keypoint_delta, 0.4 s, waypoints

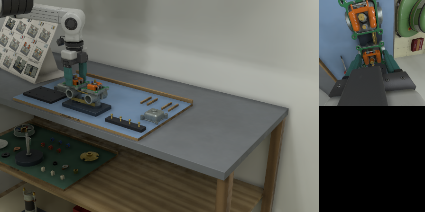R -304 589 1612, 0 100 0, -54 0 -84, 65. Base. Camera 705, 1 39 92, 100 -2 0

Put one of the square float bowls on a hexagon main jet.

R497475507501501505497501497 B500500500
